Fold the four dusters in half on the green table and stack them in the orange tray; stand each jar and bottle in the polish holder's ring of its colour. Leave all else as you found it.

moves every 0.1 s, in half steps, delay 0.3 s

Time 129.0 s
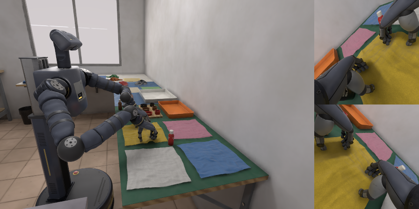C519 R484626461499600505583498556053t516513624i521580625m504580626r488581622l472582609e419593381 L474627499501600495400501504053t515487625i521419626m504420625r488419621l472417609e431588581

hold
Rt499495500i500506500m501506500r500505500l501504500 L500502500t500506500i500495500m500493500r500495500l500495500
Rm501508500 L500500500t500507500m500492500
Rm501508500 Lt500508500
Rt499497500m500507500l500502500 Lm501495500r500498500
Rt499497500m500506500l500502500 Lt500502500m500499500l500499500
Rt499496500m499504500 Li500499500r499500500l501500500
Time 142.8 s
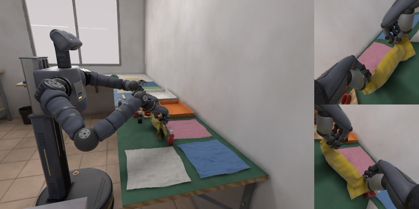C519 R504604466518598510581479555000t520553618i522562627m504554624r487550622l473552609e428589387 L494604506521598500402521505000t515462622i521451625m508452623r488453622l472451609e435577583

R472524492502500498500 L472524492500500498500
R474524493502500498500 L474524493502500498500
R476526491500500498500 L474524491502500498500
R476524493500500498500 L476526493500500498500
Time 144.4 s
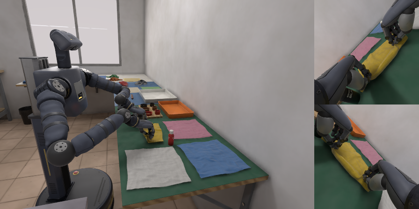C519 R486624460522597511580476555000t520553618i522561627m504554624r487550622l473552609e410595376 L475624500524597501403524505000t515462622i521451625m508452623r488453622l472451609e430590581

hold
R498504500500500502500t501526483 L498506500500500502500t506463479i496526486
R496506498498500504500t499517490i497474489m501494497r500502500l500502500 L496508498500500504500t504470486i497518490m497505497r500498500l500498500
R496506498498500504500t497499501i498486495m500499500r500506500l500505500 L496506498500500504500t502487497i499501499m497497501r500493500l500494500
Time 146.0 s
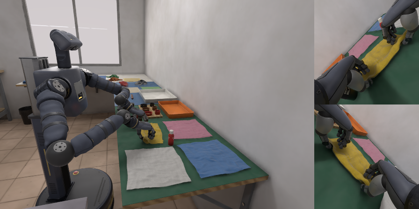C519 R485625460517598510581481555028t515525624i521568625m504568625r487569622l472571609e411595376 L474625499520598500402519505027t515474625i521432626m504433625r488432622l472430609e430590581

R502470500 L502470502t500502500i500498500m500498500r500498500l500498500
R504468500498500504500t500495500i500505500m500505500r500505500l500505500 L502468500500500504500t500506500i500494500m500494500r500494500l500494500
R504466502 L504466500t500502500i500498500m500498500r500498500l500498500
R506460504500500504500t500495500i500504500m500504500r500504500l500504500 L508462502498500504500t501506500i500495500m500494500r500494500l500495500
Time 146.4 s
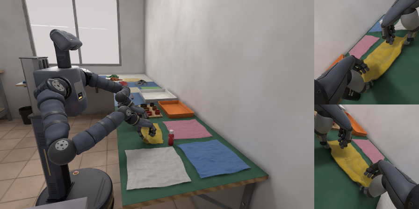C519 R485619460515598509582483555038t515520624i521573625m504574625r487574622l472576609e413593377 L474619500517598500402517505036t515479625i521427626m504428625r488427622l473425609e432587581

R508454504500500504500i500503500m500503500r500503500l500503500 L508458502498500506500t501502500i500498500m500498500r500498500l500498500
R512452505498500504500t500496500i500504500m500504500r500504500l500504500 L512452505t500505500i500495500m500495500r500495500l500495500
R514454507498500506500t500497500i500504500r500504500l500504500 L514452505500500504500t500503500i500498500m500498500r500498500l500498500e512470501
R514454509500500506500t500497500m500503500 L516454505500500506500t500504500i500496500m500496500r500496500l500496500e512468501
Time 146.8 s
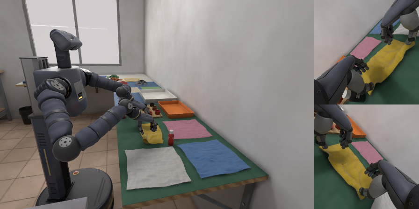C519 R486610461512599508582486555048t515515624i521578625m504578625r487578622l472581610e418590378 L475610500514599499401514504046t515483625i521423626m504423626r488422622l472420610e433583581

R516456507500500504500i500502500m500502500r500502500 L516458505498500506500e510472499
R518464507498500504500t500498500 L516464505t500503500i500497500m500497500r500497500
R518470507i500501500m500502500r500501500l500501500 L518468505500500502500l500499500
R518474509500500502500m500501500 L520474505500500502500
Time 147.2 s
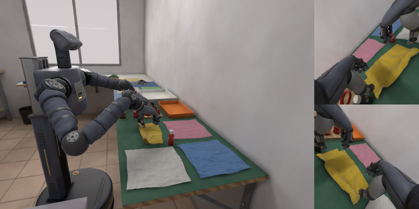C519 R489601462508599508582489556054t515513624i521581625m504581625r487582622l472584610e425586382 L478601501510599498401511504053t515487625i521419626m504419626r488419622l472416610e436577580

R520476507500500502500t500499500i500501500m500501500r500501500 L520476505500500502500t500501500i500499500m500499500r500499500l500499500
R520478509500500502500 L522478505498500502500
R522480509i500501500m500501500l501501500 L524480507498500502500t500501500r500499500
R524484509498500502500 L526482509500500502500
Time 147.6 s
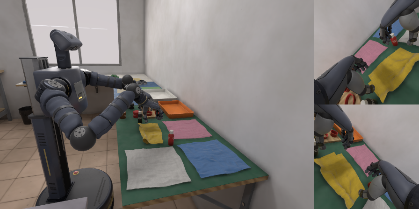C519 R494594464506600507583491556056t515511624i521582625m504583625r487583622l472585610e430584386 L483594502509600497400509504056t515489625i521418626m504417626r487417622l472415610e437573580

R526484509 L526484507500500502500
R528488510500500502500e519484517 L528488508
R528492508 L526492507
R516494505 L516494505
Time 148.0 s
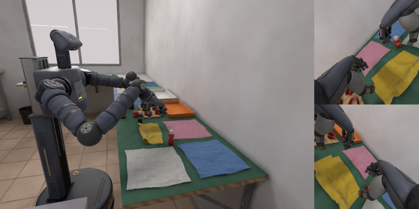C519 R499591466504600506583493556057t515511624i521583625m504583625r487583622l473586609e435581391 L489591504507600497400507504057t515489625i521417626m504417626r487416622l472415610e438571580

R504498502
hold
L500500500
L502502500r500502500l500502500
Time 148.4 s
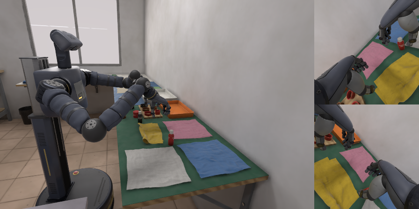C519 R502590467504600506583493556057t515511624i521583625m504583625r487583622l473586610e437579393 L492590505507600497400507504057t515489625i521417626m504417626r487416622l472415610e438570580

L504512500500494504500t500493499i500503499m500502499
L506524500500490508500t500497500i500503500m500504500r500503500
L508530500501486512500t500499500i500501500m500501500r500504500l500503500
L510534501501484512500t501488499i500507500m500504500r500506500l500506500
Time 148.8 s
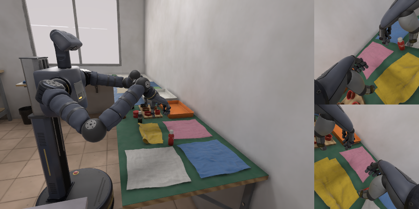C519 R502590467504600506583493556057t515511624i521583625m504583625r487583622l473586610e437579393 L492592505505600497400505501053t515487624i521419625m504418625r487418622l472417610e438570579

L510538501499484512500t500497500i500503500r500503500l500502500
L510540501499484512500t500496500i500505500m500505500r500505500l500504500
L510542501501484510500t500499500i500504500m500505500r500505500l500504500
L510544503501486510500t500497500i500505500m500505500r500505500l500503500e501512486
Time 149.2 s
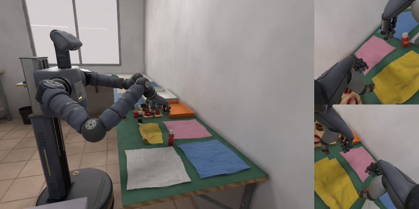C519 R502590467504600506583493556057t515511624i521583625m504583625r487583622l473586610e437579393 L494598505497600497400497491042t515479624i521424625m504422625r487423622l472421610e439573575

L508544500499488510500t500496500i500505500m500505500r500504500l500504500e501510488
L506544500500490508500t500496500m500501500r500503500l500504500
L504542500500494504500t501482496i500510498m500505499
L502542500500496502500t500497500i500503500m500501500
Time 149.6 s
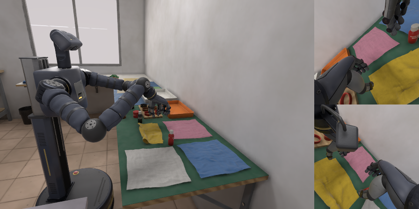C519 R502590467504600506583493556057t515511624i521583625m504583625r487583622l473586610e437579393 L496608505489599497403488480036t515478624i521429625m504427625r488428622l472424610e440576572

L500544500t501485496i500509498m500506499
L500544500t499508502i500496501m500500501
L500538502
L500530500i500494501
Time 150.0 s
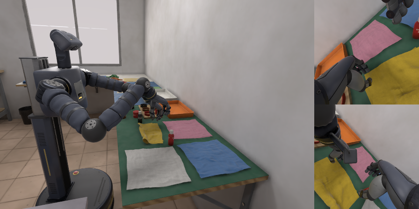C519 R502590467504600506583493556057t515511624i521583625m504583625r487583622l473586610e437579393 L496618505487599496404486477021t516469623i521435625m504431625r488430622l472428610e438581570

L500520500
L500512500
L500508500
L498506500
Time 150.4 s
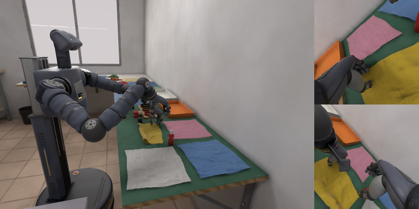C519 R502590467504600506583493556057t515511624i521583625m504583625r487583622l473586610e437579393 L496625505487599496404486477029t515475624i521431625m504431626r488430622l472428610e437584570

L498504500
hold
hold
L498502502
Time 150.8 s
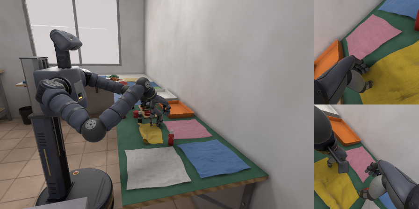C519 R502590467504600506583493556057t515511624i521583625m504583625r487583622l473586610e437579393 L496626505487599496404486477030t515475625i521431625m504430625r488430622l472428610e437585570

L496502506
L495502510
L493502510
L493502512
L493502512
L491502512
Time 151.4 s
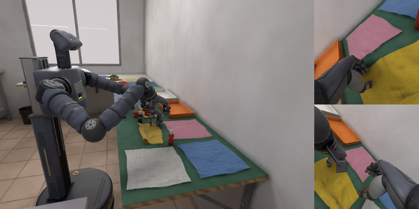C519 R502590467504600506583493556057t515511624i521583625m504583625r487583622l473586610e437579393 L495626506487599496404487477030t515475625i521431625m504431625r488430622l472428610e436585572

L491502510
L491502510
L489502509
L489502509i500500501m500500499e497496512
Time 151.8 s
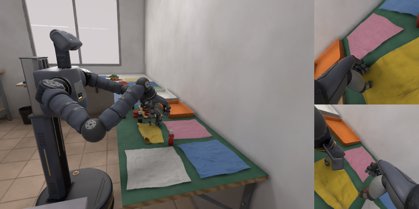C519 R502590467504600506583493556057t515511624i521583625m504583625r487583622l473586610e437579393 L494626508487599496404487477030t515475625i521431625m504431625r488430622l472428610e435585574

L490502507
L492504506
L494504506m500500501
Li499502499m500500501
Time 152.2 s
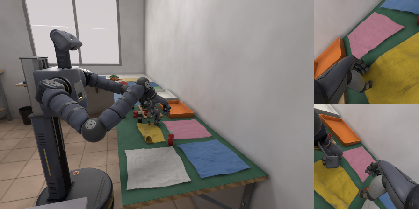C519 R502590467504600506583493556057t515511624i521583625m504583625r487583622l473586610e437579393 L492626510487599496404487477030t515475625i521430626m504431625r488430622l472428610e435585577

Li499503499
hold
L498504502
Li500503499
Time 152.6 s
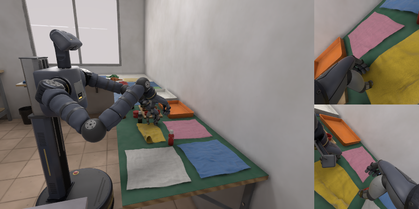C519 R502590467504600506583493556057t515511624i521583625m504583625r487583622l473586610e437579393 L491626510487599496404487477031t515475625i521429626m504431625r488430622l472428610e434585577

R494500496500502500500 L498500502
R489500489l500499500 L498498502
R485500483 L498492500
R483500481500502500500m500499500 L500486500i500499501
R483502479 L500482500
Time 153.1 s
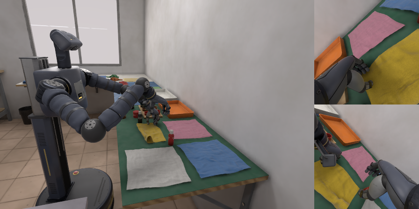C519 R501590465504600506583493555057t515511624i521583625m504583625r487583622l473585610e436579391 L491626511487599496404486477029t515475625i521432625m504431625r488430622l472428610e434585577

R481502477500502502500t500501500i500499500m500500501 L500480500
R479502477500502502500m500499500 L500476498
R477502475500502500500m501500500r500499500l500499500 L498470498500500498500t500502500i500498500m500498500r500499500l501499500
R475500473500502500500m500499500 L494458496500498494500
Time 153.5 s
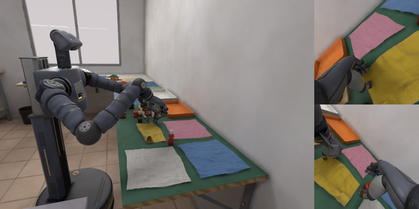C519 R497590460504600506584494554057t515511624i521583625m504583625r487583622l473585610e433580387 L491622511487599496404486477030t515475625i521431626m504431625r488430622l472428610e435584577

R475500473500502500500 L492446494500496492500t500503500i500497500m500497500r500497500l500497500
R475502473500504502500i500499500m500499500 L487438487501496488500
R475502473r500499500l500499500 L483438483501496486500t500503500i500497500m500497500r500497500l500497500e512470493
R474502471500502500500t501506500i500497500m500499500 L479444481501498488500r500497500l500498500
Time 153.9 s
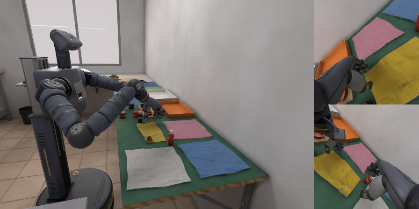C519 R492591455504600506585493552056t515512624i521582625m504582625r487582622l473584610e427580381 L490613510491599496404490475034t515477625i521429626m504429625r488429622l473427610e436581577

R474502471500502500500t500501500i500499500 L477452481501498490500t500503500i500497500m500497500l500498500
R474502471500504502500t500506500i500497500m500498500 L475466477500500492500r500498500l500498500
R476502471t500499500i500500501m500499500r500499500 L471476472t501502500i500498500m500498500r500498500l500498500e511476485
R476502471500502500500i500500501 L468480468500502498500e515456485
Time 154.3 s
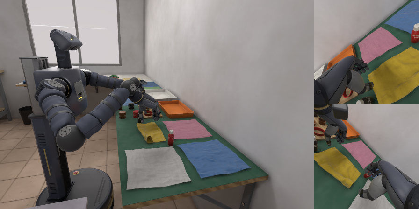C519 R485591448504600506586494550051t515515624i521580625m504581625r487582622l473583610e421579375 L485600505501600496404500473040t514481625i521426626m504425625r487425622l472423610e438575575

R474500471500504500500t500498500i500501500m500499500l500499500 L462482464500504496500t500502500i500498500m500498500r500498500l500498500e515448487
R473502473i500500499 L456484460500506496500t500502500m500499500e513448485
R475502473500502502500i500499499r500499500 L452486459500506498500m500499500e513444479
R477502475502502502500 L450488457500508500500e511442475
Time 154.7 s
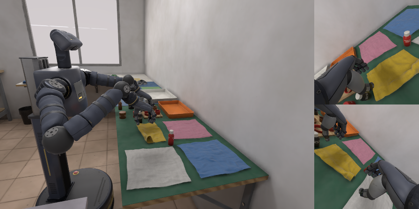C519 R481592442503600506587494548051t515514624i521580626m504580625r487581622l473583610e413577369 L479596499504600496403503475043t515482625i521424626m504424626r487423622l472422610e441567572

R479502475502502500500t500501500l500499500 L450490455502508500500t500501500i500499500m500499500r500499500l500499500e512442465
R479500475500502500500 L450492453502508498500e508438458
R479502477 L448496453500508500500e504438458
R481500481500502500500 L452494457500508500500e500436458
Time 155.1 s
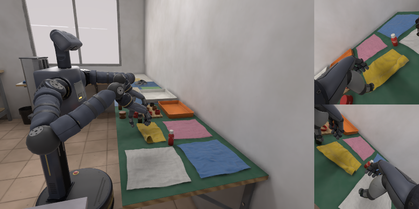C519 R476592436503600507588494547050t515514624i521579625m504579625r487580622l473582610e405572363 L468593489505600497402504480046t515483625i521423626m504423626r487422622l472420610e444555566

R483500481500504500500r500499500 L456496462500508500500t500501500e498444460
R485500483i500499500m500499500 L458498464500508500500e498464458
R487502487 L464498468500506500500
R494502494 L479498481500504502500
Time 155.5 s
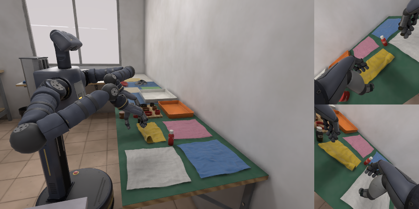C519 R471592431503600507589494545049t515515624i521579625m504579625r487580622l473581610e397568359 L456593478506600497401506487047t515484625i521422626m504422626r487422622l472420610e444541557

R500500498
hold
hold
L500500500
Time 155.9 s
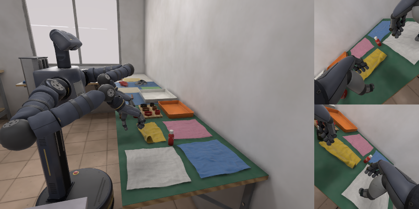C519 R470593430503600507589494545049t515515624i521578625m504578625r487579622l473581610e394566358 L452592475505600497401505489048t515485625i521422626m504422626r487422622l472420610e444540552

B500500494
B500500483
B500500470
R498500496500502500500 L498500498 B500500459
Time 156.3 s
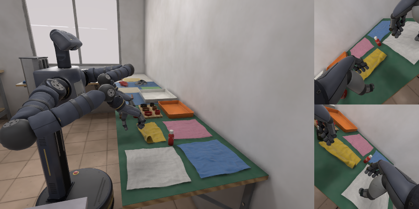C519 R469592429503600507589494544049t515515624i521578625m504578625r487579622l473581610e394566358 L453592474505600497401505490048t515485625i521422626m504422626r487422622l472420610e445540551

B500500449
L498500498 B500500441
R498500500 B500500434
B500500429
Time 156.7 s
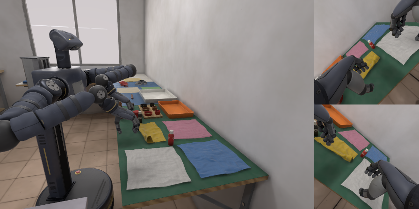C519 R461593415504600506594494532049t515515624i521578625m504578625r487579622l473581610e377565353 L450592462505600496400505501048t515485625i521422626m504422626r487422622l472420610e451540540

B500500426
B500500424
R498498501 B500500424
L500498500 B500500427
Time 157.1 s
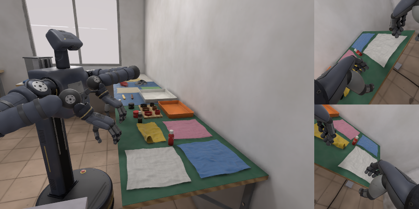C519 R442593393505600505599494512049t515515624i521578625m504578625r487579622l473581610e347565351 L441593441504600495403505523048t515485625i521422626m504422626r487422622l472420610e459540517

B500500432
B500500438
B500500445
B500500454
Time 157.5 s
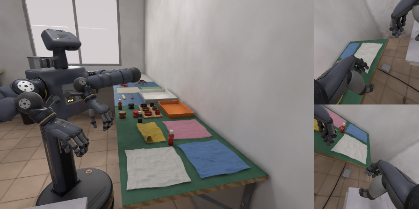C519 R418592375506600504599494489049t515515624i521578625m504578625r487579622l473581610e315565355 L427592422503600495410505544048t515485625i521422626m504422626r487422622l472420610e462540491

R503500501 L501500502 B500500465
B500500476
B500500488
R502500503 L502500503 B504500497
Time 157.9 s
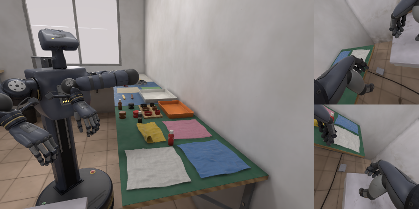C519 R400592366507600503597494475049t515515624i521578625m504578625r487579622l473581610e296565361 L416592411502600494418505557048t515485625i521422626m504422626r487422622l472420610e461540475

B514500501
L504502499 B527500501
L506504495500500500500 B540500501
B550500501
